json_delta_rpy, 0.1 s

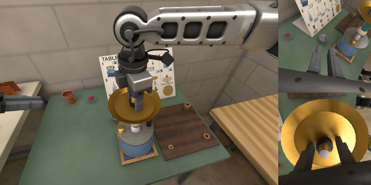R 381 12 281, 0 0 -100, -91 -42 0, 43. L 360 290 300, 58 -58 -57, -71 -71 -1, 13. Base. Head 0 43. Camera 123 0 560, 73 0 -68, 0 -100 0

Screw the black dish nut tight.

{"right": {"position": {"x": 0.8, "y": 0.0, "z": -0.1}, "rotation": {"roll": 0.0, "pitch": 0.1, "yaw": 12.0}}}
